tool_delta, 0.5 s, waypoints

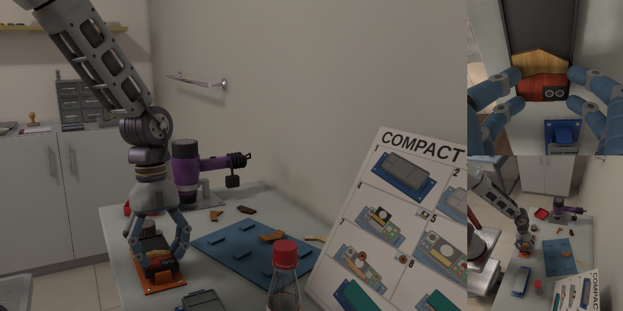R -152 384 667, 6 99 -12, 91 0 41, 47, tips 18 -32 146, 18 31 146, -18 32 147, -18 -31 147. Base. Camera 436, 0 27 96, 100 1 0

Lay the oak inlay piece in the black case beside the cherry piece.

R499500495501500501507t500496500i500503500m500501500r500498500 B500500500
